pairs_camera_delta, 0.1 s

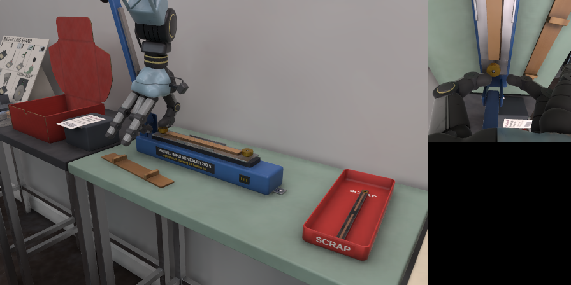R -162 -36 979, -8 91 41, -61 28 -74, 28, tips 0 -27 158, 30 124 157, 0 24 160, -30 124 157. Base. Camera 382, 0 -94 -35

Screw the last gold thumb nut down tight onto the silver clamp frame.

position x=+24 y=+7 z=-15 rotation rx=-0.3 ry=+0.0 rz=+0.3 grip=-1 thumb thumb_x=+0 thumb_y=+1 thumb_z=+0 index index_x=+0 index_y=+0 index_z=+0 middle middle_x=+0 middle_y=+0 middle_z=+0 ring ring_x=+0 ring_y=+0 ring_z=+0 | base forward=+0 left=+0 turn_left=+0.1
